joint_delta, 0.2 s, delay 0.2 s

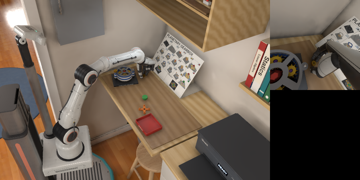R joints -34 27 78 -1 45 -30, 638 445 28, 0 -1 -100, 70 72 0, 30, tips 21 42 176, 34 92 178, 8 93 178, -14 59 83, -31 58 75. Torso joints 269. Base. Camera 215 -1037 1245, 18 73 -67, 97 -23 1

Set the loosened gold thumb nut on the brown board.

R500501499500500500498t502506499i499499500m501498499r500498509l502498508 B500500500
